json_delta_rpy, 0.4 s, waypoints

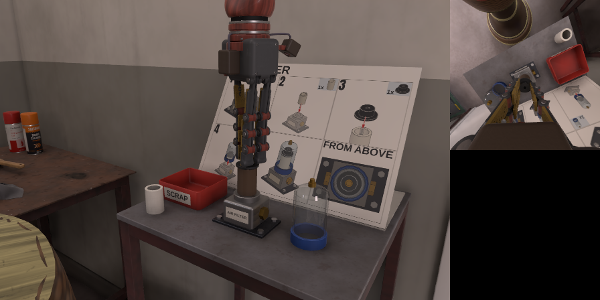R 505 121 136, 0 0 -100, 9 100 0, 24. Camera 154 -320 305, 54 79 -29, 82 -57 0

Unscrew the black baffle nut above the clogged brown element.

{"arm": {"position": {"x": 0.4, "y": 0.2, "z": 0.4}, "rotation": {"roll": 0.0, "pitch": 0.1, "yaw": 7.1}, "grip": 0.29}}
